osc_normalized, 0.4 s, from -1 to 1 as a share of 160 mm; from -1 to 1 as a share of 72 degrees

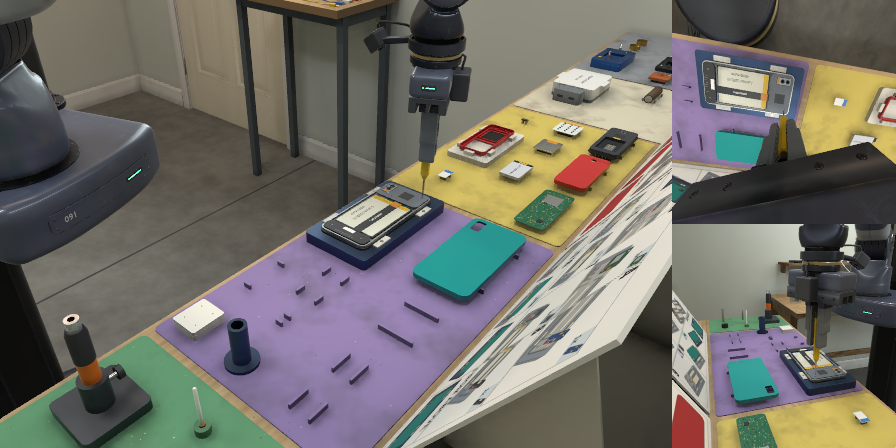R 553 245 101, 0 0 -100, -13 99 0, 11. Base. Camera 713 -456 449, -33 77 -55, 92 38 -1

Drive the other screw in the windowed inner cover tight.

[0.000, 0.009, 0.000, 0.000, 0.002, 0.701, 1.00, 0.000, 0.000, 0.000]
